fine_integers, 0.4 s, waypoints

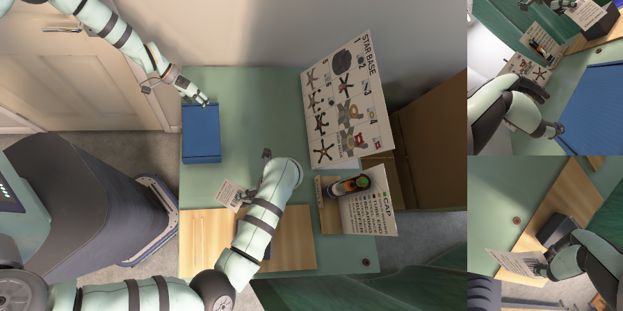R 413 -311 195, -64 47 -61, 18 -68 -71, 0, tips 12 33 104, 17 40 105, 3 44 105. L 512 27 156, 14 -26 -96, -42 86 -30, 45, tips 12 -11 104, 18 -68 106, 4 -68 105. Base. Camera 310 -326 930, 22 17 -96, 76 -64 7
41302,-31077,19499,-22640,-5645,7412,0,1215,3330,10442,1724,3969,10465,305,4364,10459,51172,2660,15579,-6859,29532,-4429,4474,1213,-1077,10444,1767,-6822,10552,379,-6801,10518,0,0,0

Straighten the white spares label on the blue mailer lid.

41737,-19216,18976,-22665,-587,5195,0,1876,5431,9538,1610,2705,9887,344,3953,10255,54445,5635,11614,-6363,30691,-159,4535,1227,-1132,10514,1763,-6878,10553,380,-6814,10519,9,4,1
